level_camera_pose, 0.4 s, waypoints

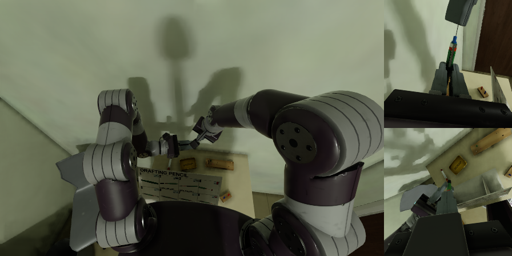R 36 533 385, -22 92 32, 84 35 -42, 0. L 1 617 398, 95 21 23, 17 26 -95, 12. Base. Camera 980, 0 78 63, 100 0 0
R509633346478592532584535458000 L500654350595521523517526405012 B500500500

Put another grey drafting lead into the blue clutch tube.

R508635346478592533584535458000 L500654350595521523517526405000
